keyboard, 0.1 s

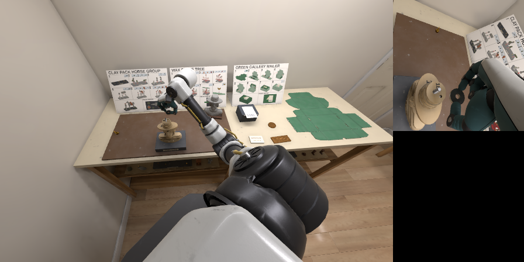R -142 454 499, 0 100 -1, -91 0 42, 12, tips 17 27 107, 18 65 108, 6 45 64, -10 42 58, -22 41 52. Base. Head -45 50. Camera 694, 0 77 64, 100 0 0

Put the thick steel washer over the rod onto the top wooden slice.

> a2 s4 x12
